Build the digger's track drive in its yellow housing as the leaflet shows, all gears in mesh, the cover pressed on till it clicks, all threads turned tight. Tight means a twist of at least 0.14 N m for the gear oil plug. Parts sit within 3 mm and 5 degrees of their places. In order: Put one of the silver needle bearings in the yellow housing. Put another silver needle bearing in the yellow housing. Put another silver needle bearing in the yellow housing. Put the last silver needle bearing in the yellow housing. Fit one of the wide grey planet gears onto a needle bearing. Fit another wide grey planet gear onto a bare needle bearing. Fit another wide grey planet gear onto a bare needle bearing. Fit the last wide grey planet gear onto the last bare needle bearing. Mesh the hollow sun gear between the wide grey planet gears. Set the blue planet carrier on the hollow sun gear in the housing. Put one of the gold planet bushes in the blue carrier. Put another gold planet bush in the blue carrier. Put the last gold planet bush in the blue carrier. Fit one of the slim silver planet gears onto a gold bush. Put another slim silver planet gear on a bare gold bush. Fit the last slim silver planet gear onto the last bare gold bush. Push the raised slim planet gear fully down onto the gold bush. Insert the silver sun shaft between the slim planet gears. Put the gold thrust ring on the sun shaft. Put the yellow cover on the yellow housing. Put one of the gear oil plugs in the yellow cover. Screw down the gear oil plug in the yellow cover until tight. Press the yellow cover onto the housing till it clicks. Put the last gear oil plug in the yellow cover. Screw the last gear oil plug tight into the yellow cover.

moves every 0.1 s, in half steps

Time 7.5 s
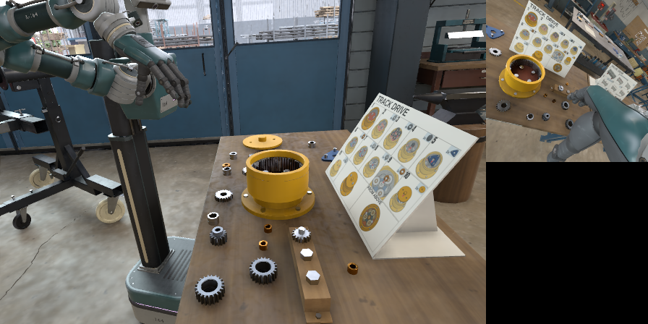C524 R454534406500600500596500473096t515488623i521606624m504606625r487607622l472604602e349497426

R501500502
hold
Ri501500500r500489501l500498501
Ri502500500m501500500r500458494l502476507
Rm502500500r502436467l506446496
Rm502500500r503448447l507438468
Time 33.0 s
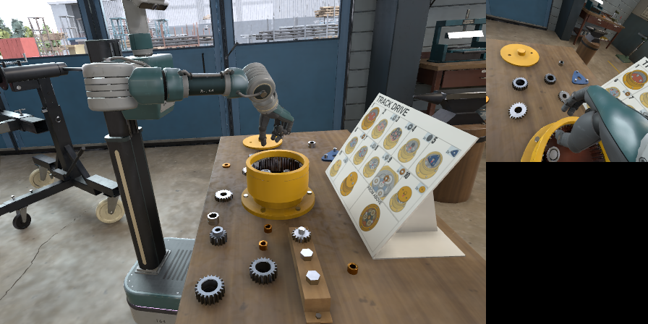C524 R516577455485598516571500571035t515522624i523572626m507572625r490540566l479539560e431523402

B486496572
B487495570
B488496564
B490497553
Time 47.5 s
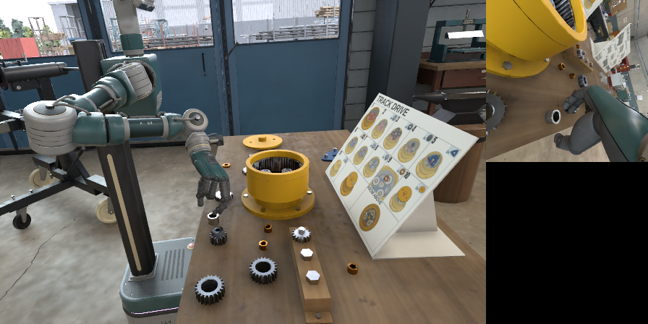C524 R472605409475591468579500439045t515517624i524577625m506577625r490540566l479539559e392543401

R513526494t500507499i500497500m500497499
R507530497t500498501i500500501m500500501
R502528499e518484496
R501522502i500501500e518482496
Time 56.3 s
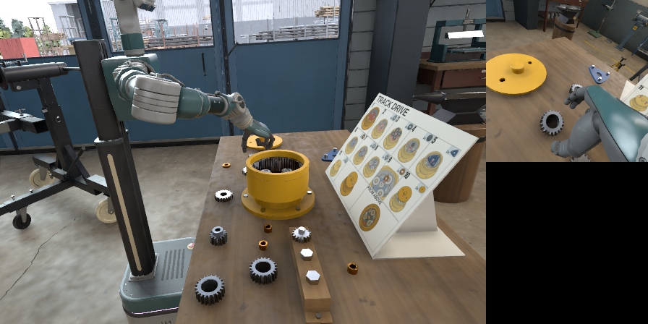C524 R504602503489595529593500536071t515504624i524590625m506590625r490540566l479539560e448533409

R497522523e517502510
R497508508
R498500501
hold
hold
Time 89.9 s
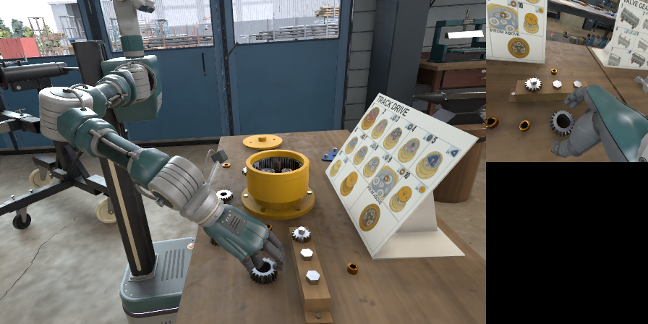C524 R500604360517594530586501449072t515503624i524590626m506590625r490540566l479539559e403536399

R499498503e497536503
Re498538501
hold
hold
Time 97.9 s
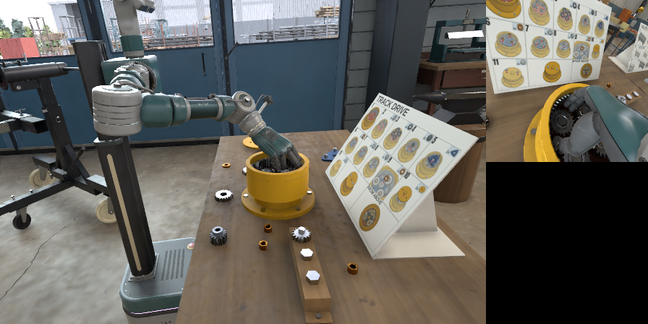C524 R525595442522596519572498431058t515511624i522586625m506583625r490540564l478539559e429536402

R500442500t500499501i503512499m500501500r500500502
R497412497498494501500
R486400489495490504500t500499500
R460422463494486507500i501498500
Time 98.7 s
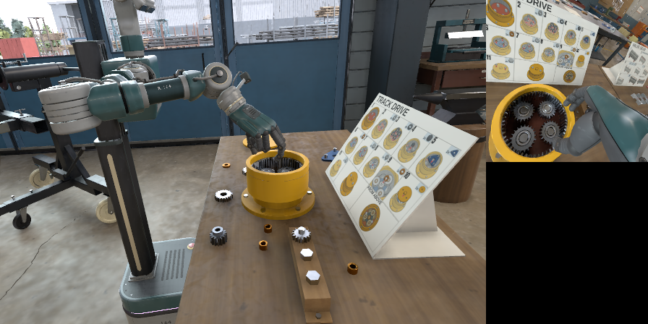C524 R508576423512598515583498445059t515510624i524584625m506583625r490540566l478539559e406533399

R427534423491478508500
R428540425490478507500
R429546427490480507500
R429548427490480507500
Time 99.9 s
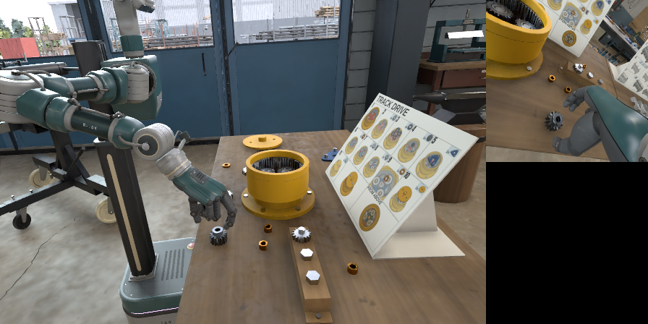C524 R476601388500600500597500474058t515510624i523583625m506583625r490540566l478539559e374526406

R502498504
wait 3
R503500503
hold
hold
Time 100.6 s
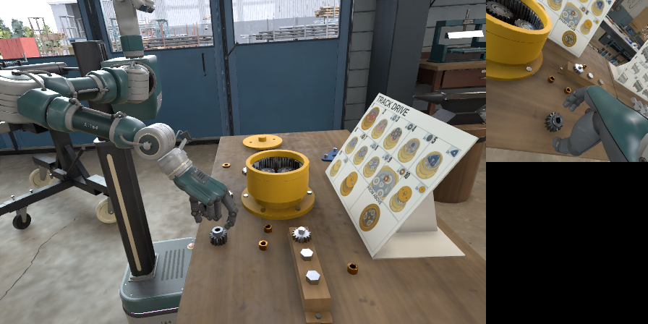C524 R476601388500600500597500474058t515510624i523583625m506583625r490540566l478539559e375526406

R501498502
hold
R503506503500494500500t500503500i500498500m500498500
R511518504500486500500t501513499i500493500m500493499r500500498l501500499
R513530505500482500500t500505500i500498500m500498500r500501500l501500500
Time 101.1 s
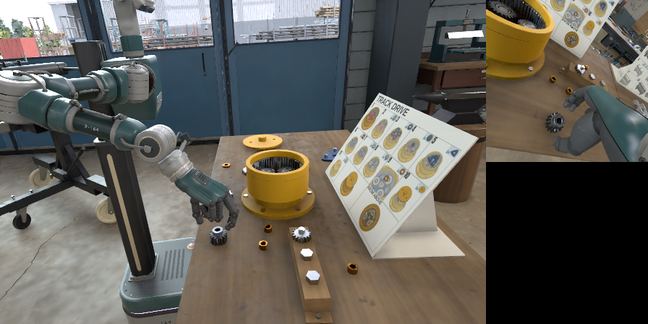C524 R477603388500600500598500478052t515514624i523581625m506581625r490540566l479539559e376527406

R508538503t500498500i500501500r500500501
R502538504500496500500i500503500r500500501
R499532503
R499520503m500501500
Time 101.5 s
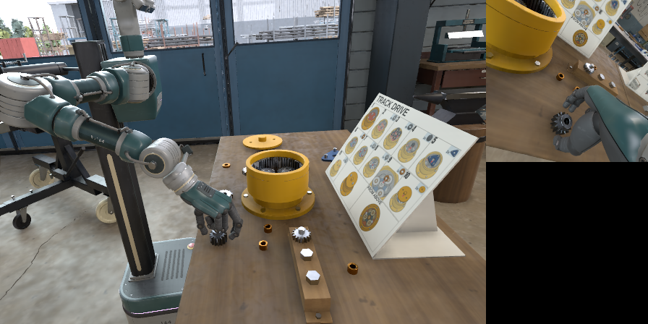C524 R478610388500600500599500484054t515512624i524581625m506581625r490540566l479539559e380528404

hold
hold
hold
Rt500506500i500494500m500494500
Rt500512500i500489500m500489500
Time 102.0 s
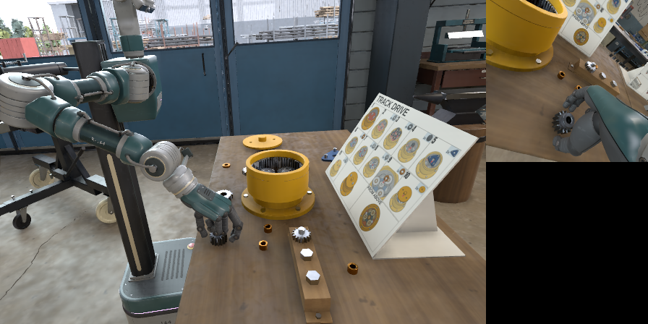C524 R478611388500600500599500483053t515513624i523581625m506581625r490540566l479539559e380528404

Rt500512500i500488500m500488500
Rt500511500i500490500m500490500
Rt500497500i500499500m500498500
Rt501518496i499491498m500492497r500500499l500500499
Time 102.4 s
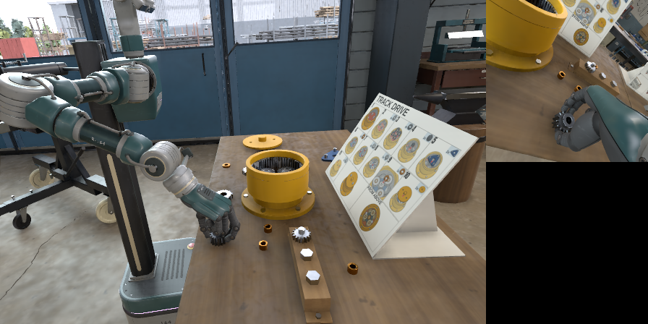C524 R478611388500600500599500483035t515520625i524571626m506571626r490540566l479539559e380528404

Rt503537486i498482494m499483492r500500497l500500497
Rt506551474i497474490m499476488
R501486502t505543481i497479493m499479491r500500497
R502462504t503533487i497484495m500482493r500500497l501500498
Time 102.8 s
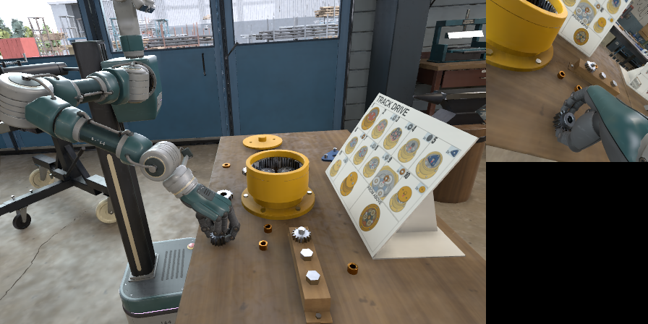C524 R478611388500600500599500483029t516525624i524568625m506570625r490540563l479539557e380528404

R504434509500498500500t503534486i497483495m500481492l501501498
R510412518500496500500r500500497l500501498e485496506
R523406532500494500500t503537484i497482494m500480491r500500497l500500498e496498502
R537412545500494500500t503539482i497480493m500479490l500500498e511500495
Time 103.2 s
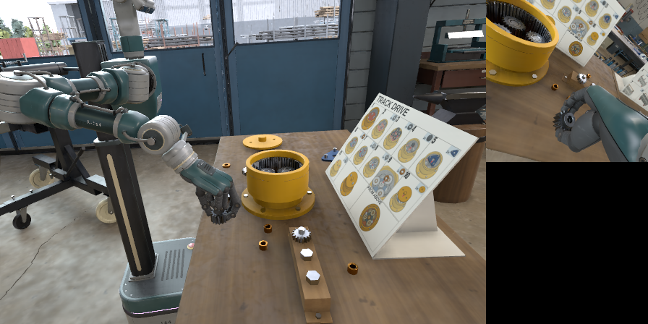C524 R480595391500600500599500486029t516525624i524568625m505570625r490540560l479540554e377527405

R549424557500494500500r500501497l500500498
R558436567500492500500t503538483m500479491l500501498
R563448573500492500500i497481494
R565458579500494500500
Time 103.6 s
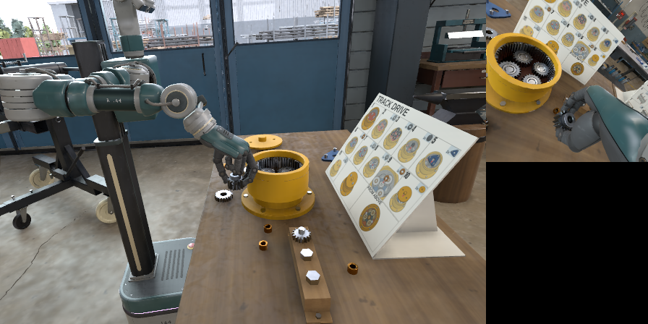C524 R492581404500600500600500491029t516525624i524568625m505570625r491541557l479541552e385526403

R566468580500494500500t503535485i497482494m500480491r499502499l500501499
R568474581500492500500t502533487i497483495m500481492
R568484581500492500500t502532488i498484495m500482493
R569494583500494500500t502531488
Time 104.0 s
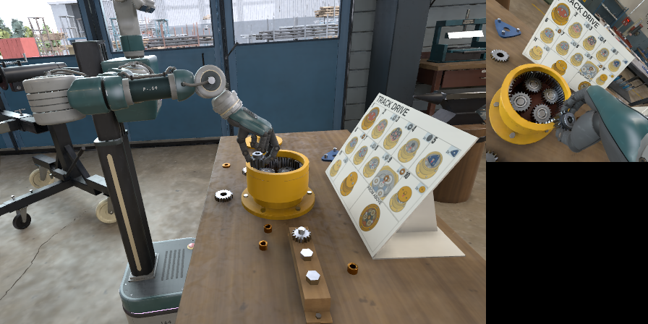C524 R506576421500600501600500496029t516525624i524569625m505570625r490542556l478542551e402528399

R564512577499494498500
R555534565499494498500
R537550545t502533487i497483495m500481492
R516554521t502536485i497482494m500480491
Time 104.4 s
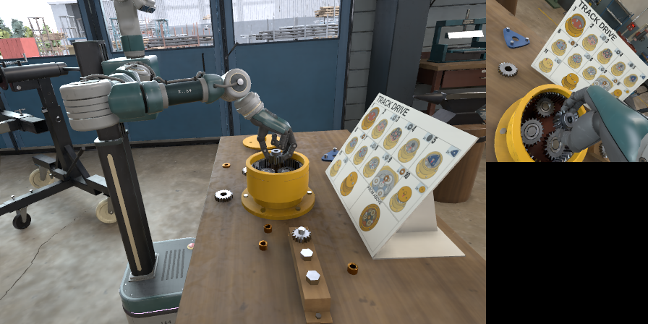C524 R518583434500600501600500500030t516525624i524568625m505570625r490543556l478542551e417532399

R501540506t503537484i497481494
R494518501
R496502502m500479491
hold
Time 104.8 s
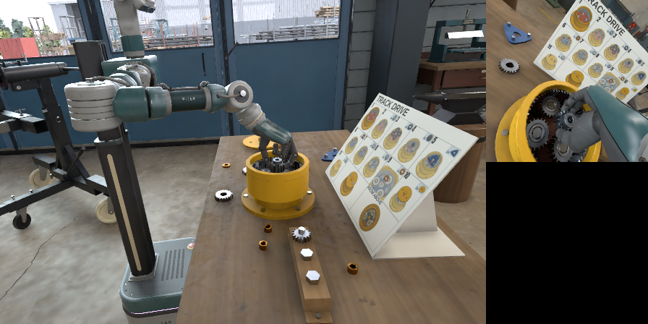C524 R518589435500600501600500500029t515525624i524568625m505570625r490543556l478542551e418532400

hold
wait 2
R495496502t503536485i497482494m500480491
hold
hold
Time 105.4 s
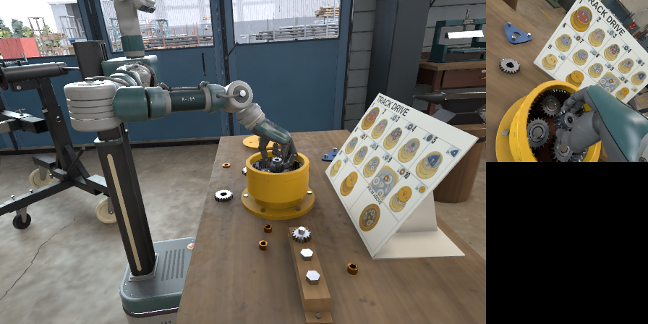C524 R518589435500600501600500500029t515525624i524568625m505570625r490543556l478542551e418532399

hold
R497508503500498500500
R497516503500496500500
R497518503
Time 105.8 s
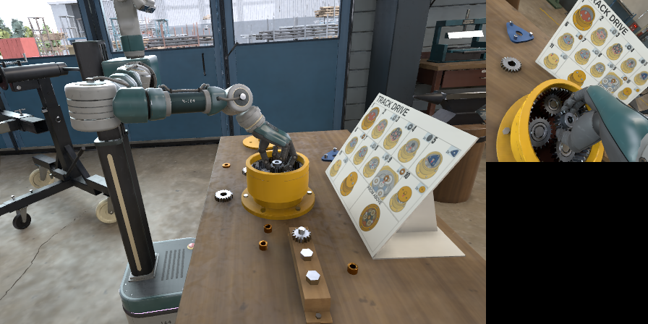C524 R518591435500600501600500501029t515525624i524568625m505570625r490543556l478542551e418532400

R499514503
R497514503
R496512502
R497506503
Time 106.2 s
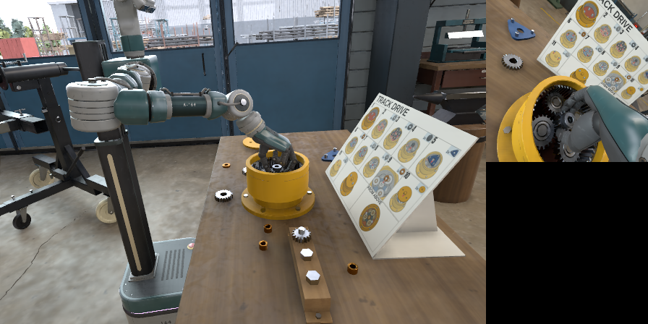C524 R518594435500600501600500501029t515525624i524568625m505570625r490543556l478542551e418533400

Rt503537484i497481494m501479491
R498498501
hold
hold
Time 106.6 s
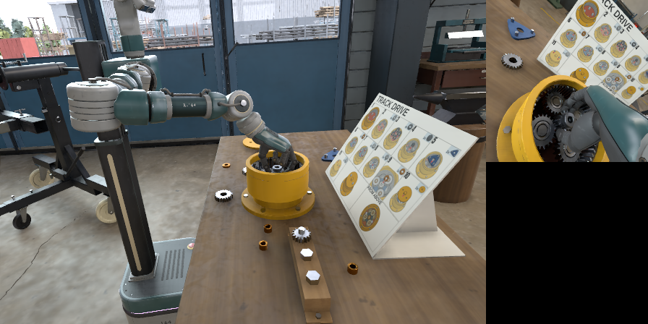C524 R518594435500600501600500501029t515525624i524568625m506570625r490543556l478542551e418533400

R499498503t501523493i498489497m500487495
Rt500504499i500498499m500498499
Rt500499500i500501500m500501500
Rt500499500i500502500m500501500
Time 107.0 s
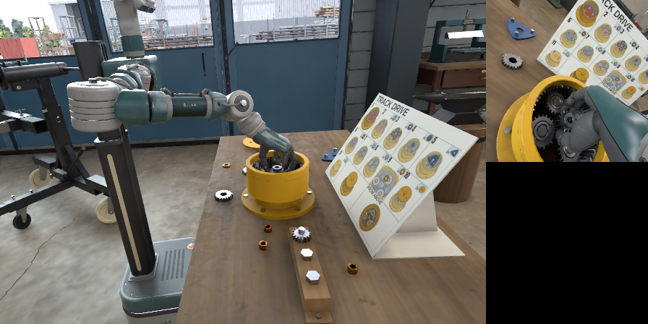C524 R518594435500600501600500501034t515522624i525570625m506572625r490543556l478542551e419533400

Rt500499500i499502500m500502500
Rt500499500i499502500m500502500
Rt500494500i500506500m500506500r500499502l500499502
Ri500505500m500504500r500499504l500499503
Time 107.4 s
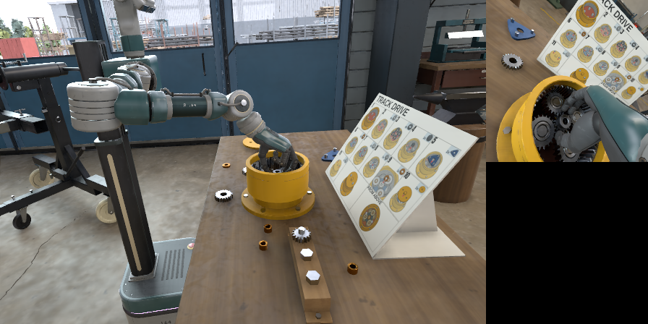C524 R518594435500600501600500501041t515519624i524574625m506576625r490542557l478541552e419533400

Rt500496500m500502500r500497505l501498506
Rr500499506l500499504
Rl500500503
Rr500501503l500500502
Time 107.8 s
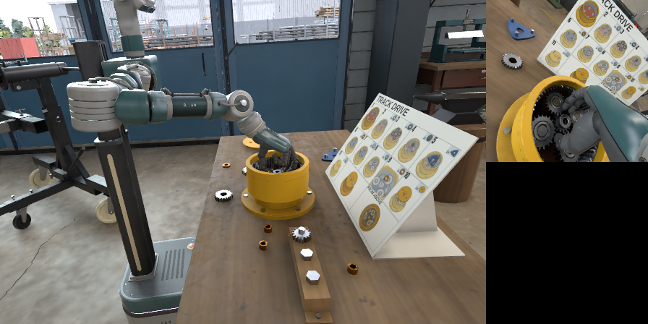C524 R518594435500600501600500501045t515516624i524576625m506577625r490541564l478540557e419533400

Rr500500502
Rr500500502
Rl500500501
R496496502r500500501
R496490502
R497474503
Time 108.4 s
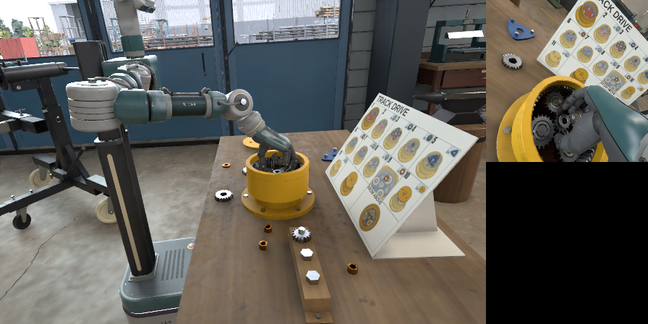C524 R518593435500600501600500501045t515516624i524576625m506577625r490540566l478540559e418532400

R497456503l501499501
R497440503
R498434501
R499440503
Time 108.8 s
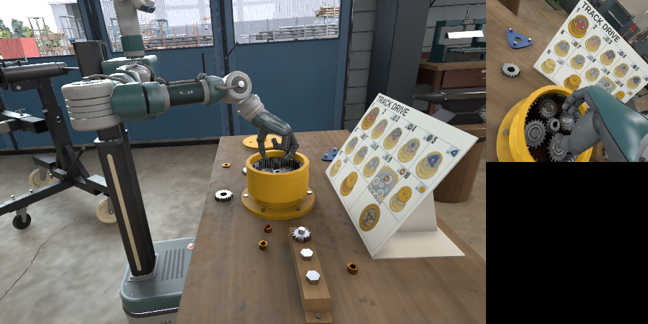C524 R518581435500600501600500501045t515516624i524576625m506577625r490540566l479539559e417532399

R497454503
R497476503
hold
hold
hold
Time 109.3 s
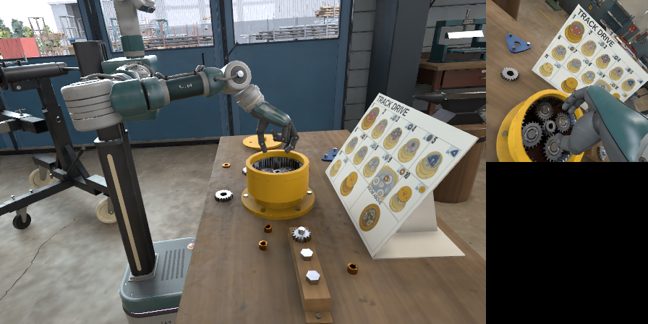C524 R518577435500600501600500501045t515516624i524576625m506577625r490540566l479539559e418532399

Ri499501501
Rt500495502i498507502m500492496
Rt500485502i496517502m499475482
Rt500477500i494524499m499471466
Rt500477497i494522496m500477456
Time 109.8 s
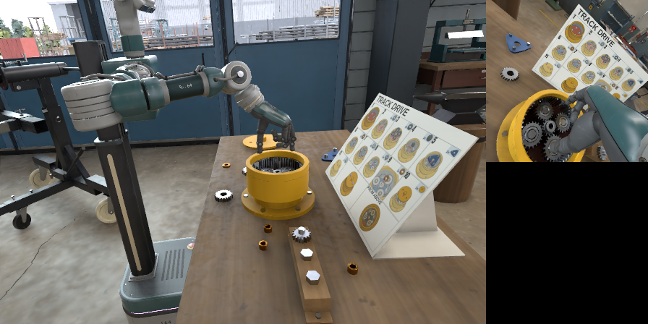C524 R518577435500600501600500501060t515498626i519597626m505549600r490540566l479539559e418532399

Ri495513496m501489471
Ri497505498m501497484
Rm501499494
Rm500500496
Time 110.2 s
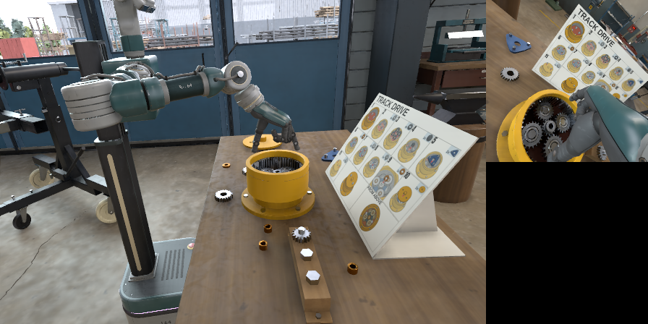C524 R518577435500600501600500501072t515488623i515606624m506543575r490540566l479539559e418532399

hold
hold
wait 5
R513504520500498500500t500511502i500489502
R530510539500496500500t500516501i500484500
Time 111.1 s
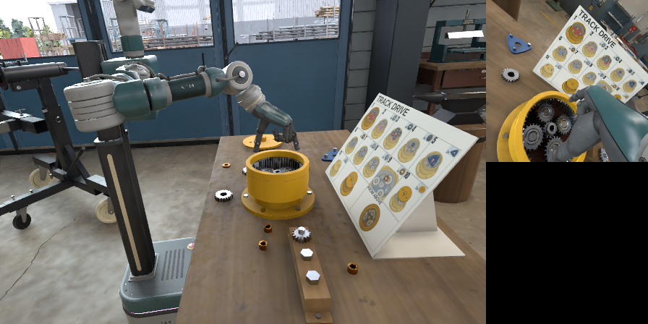C524 R520578437500600501600500502063t515493624i515599625m506543574r490540566l479539559e419532400

R551516561498492501500t500516499i500484497
R560520572498492501500t500512493i500488490
R566522580500490500500t501511485i501488483e589520524
R566522580500490500500t501510485i501489487e588514531
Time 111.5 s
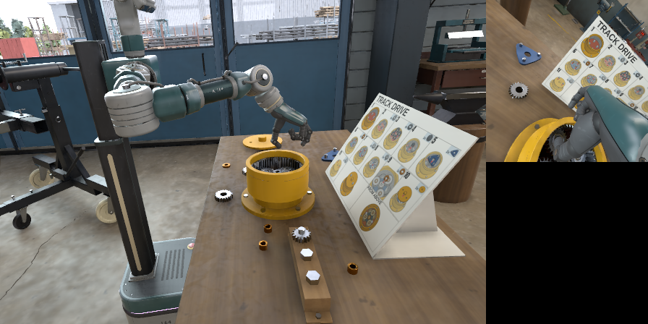C524 R533582452499600501600501509034t516512614i516579612m506543574r490540566l479539559e436537404

R566522580499488498500t501509489i501490493
R564526581499488498500t501510495i500497498
R564526581499488498500t501508498i501495499
R564528581499488498500t500506498i501491497m500500499r500500499l500500499
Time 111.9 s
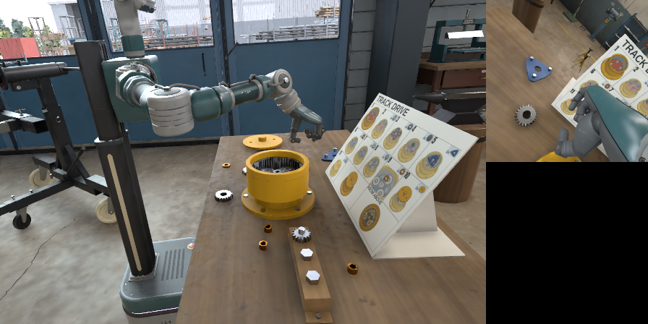C524 R547588469499600500598501517020t517522607i517572607m506543574r490540566l479539559e454541413

R563530579500488500500t500498500i500498500m500501500r500500501l501500500
R565530579502490499500t500501500i500500501l500500501
R565532579501490497500t500499500i500499500r500500501l500500501
R562536578499490498500t501511496i502488495m500500498r500500498l500500498
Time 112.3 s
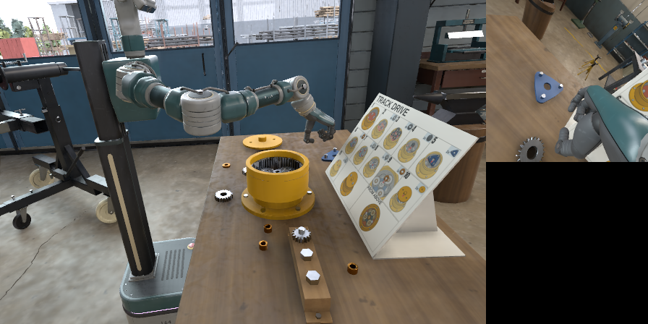C524 R561595485499600500597501525018t517523606i517568607m506544574r490540566l479539560e469546426

R559540575499490498500t500501500i500501500m500499500r500500499l500500499
R554544568501490497500m500500501e548518571
R540544550501492497500r500500501l500500501
R525538533
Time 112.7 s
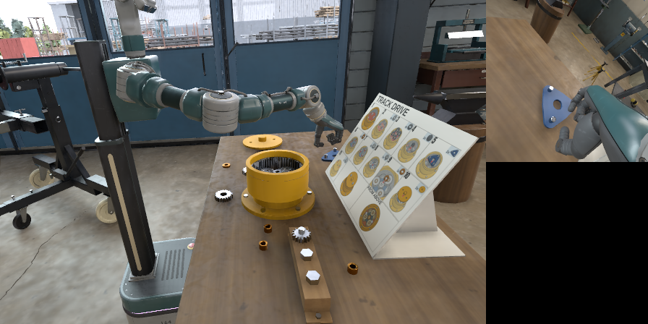C524 R571604498499600500595501531018t517524606i517570607m506544574r490540566l478539559e480549440

R511524515499498498500
hold
R498498501
hold
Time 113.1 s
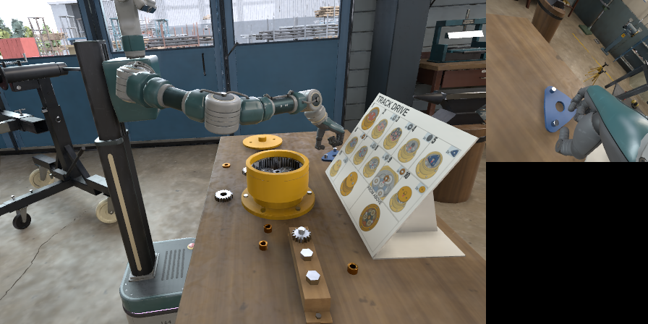C524 R572607499500600500595500532018t517524606i517570607m506544575r490540566l478539559e481551443

R496500502t500502500i500498500
R495512504t501505499i501496499m500500499r500500499
R492526506500498500500t500501500i500498500r500500501
R491536508t501505498i501495498r500500499l500500499
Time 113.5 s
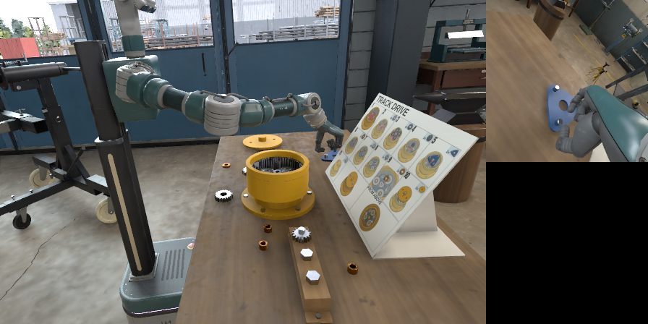C524 R571610499500600500594500533014t517527606i517568607m506544574r490540566l478539559e481552443

R492538506t500498501i500501501r500500501l501500500
R495534504m500500501
R496526502i499502501
R498514501t500499500
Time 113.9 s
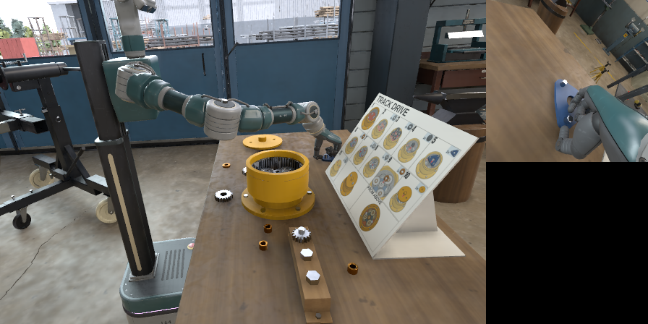C524 R571617500500600500594500533015t517526607i517568607m506544574r490540567l479539559e480556444

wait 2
Ri500501501
R496500500t500503500i500498501
Rt500505500i500496501
R498500501
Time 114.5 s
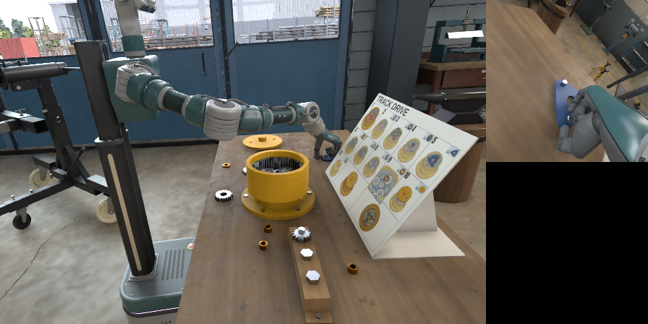C524 R571617500500600500594500533012t517528606i517566607m506544574r490540567l479539559e480556444

R498500501i500496501
Rt500502500i500496501
Ri500495500
Rt500502500i500495500
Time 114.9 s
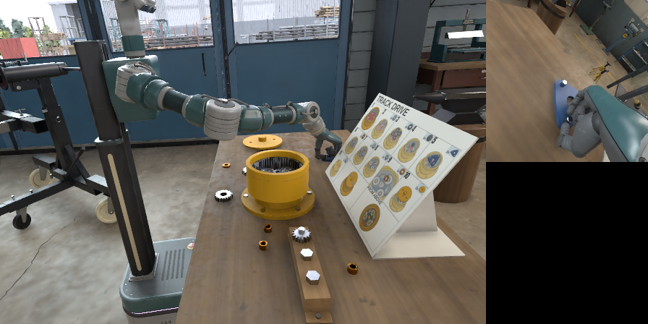C524 R571617500500600500594500533006t517531606i518562608m506544574r490540567l479539559e480556444

Rt500503500i500495500
Rt500503500i500495500
Rt500501500i500495500
Rt500499500i500499500r500500499
Rt502510494i502491494m500500498r500500498l500500499
